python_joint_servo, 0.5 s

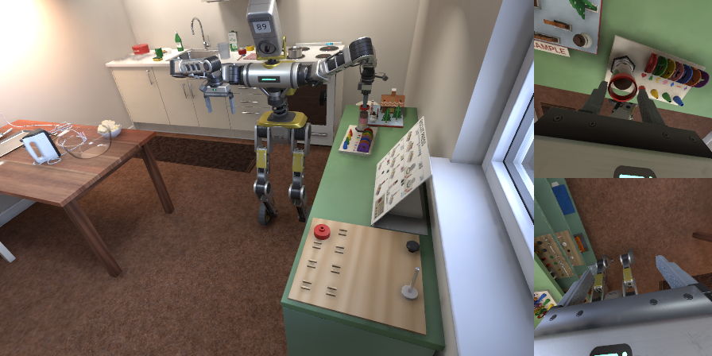R joints 116 44 -91 112 -66 99 -111, 373 -155 306, 0 0 -100, 0 -100 0, 110. L joints -45 136 -114 131 -108 -63 -88, -71 472 178, 0 0 -100, 100 -1 0, 53. Torso joints 432. Base. Camera 1507 512 831, -75 -31 -59, -32 94 -10
right.servo_j([2.019, 0.766, -1.589, 1.950, -1.159, 1.719, -1.929])
right.gripper.move(0.110)
left.servo_j([-0.788, 2.374, -1.984, 2.290, -1.887, -1.096, -1.538])
left.gripper.move(0.053)
torso.move(0.432)
base.move(0.000, 0.000, 0.000)

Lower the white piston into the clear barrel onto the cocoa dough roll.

left.servo_j([-0.745, 2.419, -1.997, 2.214, -1.826, -1.102, -1.614])
left.gripper.move(0.046)
